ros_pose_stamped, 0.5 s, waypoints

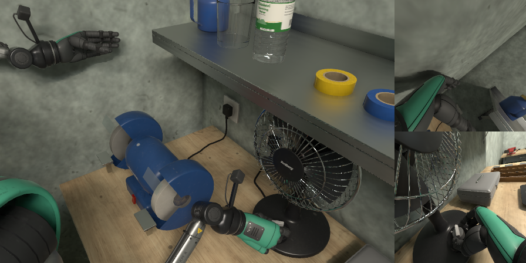R 386 -613 52, 67 -37 -64, -49 -87 0, 13, tips 16 28 124, 16 68 125, 6 45 63, -10 42 57, -22 41 51. L 605 -124 426, 20 -98 -8, -98 -21 1, 96, tips 15 12 123, 21 -106 124, 4 -106 125, -13 -107 122, -28 -104 102. Camera -139 -508 697, 80 16 -58, 19 -98 0
right_pose: {position: {x: 0.3861, y: -0.6129, z: 0.0523}, orientation: {x: 0.876, y: -0.231, z: 0.410, w: 0.106}}
right_gripper: {position: 0.0133}
right_thumb: {thumb_x: 0.0158, thumb_y: 0.0279, thumb_z: 0.1237}
right_index: {index_x: 0.0162, index_y: 0.0677, index_z: 0.1253}
right_middle: {middle_x: 0.0061, middle_y: 0.0447, middle_z: 0.0630}
right_ring: {ring_x: -0.0098, ring_y: 0.0416, ring_z: 0.0568}
right_little: {little_x: -0.0217, little_y: 0.0410, little_z: 0.0514}
left_pose: {position: {x: 0.6050, y: -0.1236, z: 0.4257}, orientation: {x: 0.571, y: -0.460, z: 0.526, w: 0.431}}
left_gripper: {position: 0.0960}
left_thumb: {thumb_x: 0.0151, thumb_y: 0.0120, thumb_z: 0.1231}
left_index: {index_x: 0.0211, index_y: -0.1057, index_z: 0.1242}
left_middle: {middle_x: 0.0040, middle_y: -0.1062, middle_z: 0.1253}
left_ring: {ring_x: -0.0126, ring_y: -0.1069, ring_z: 0.1215}
left_little: {little_x: -0.0281, little_y: -0.1044, little_z: 0.1022}

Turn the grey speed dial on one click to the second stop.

right_pose: {position: {x: 0.3855, y: -0.6117, z: 0.0522}, orientation: {x: 0.864, y: -0.275, z: 0.402, w: 0.128}}
right_gripper: {position: 0.0000}
right_thumb: {thumb_x: 0.0162, thumb_y: 0.0382, thumb_z: 0.1209}
right_index: {index_x: 0.0173, index_y: 0.0551, index_z: 0.1220}
right_middle: {middle_x: 0.0061, middle_y: 0.0446, middle_z: 0.0630}
right_ring: {ring_x: -0.0106, ring_y: 0.0423, ring_z: 0.0560}
right_little: {little_x: -0.0213, little_y: 0.0408, little_z: 0.0515}
left_pose: {position: {x: 0.6043, y: -0.1231, z: 0.4261}, orientation: {x: 0.571, y: -0.460, z: 0.526, w: 0.431}}
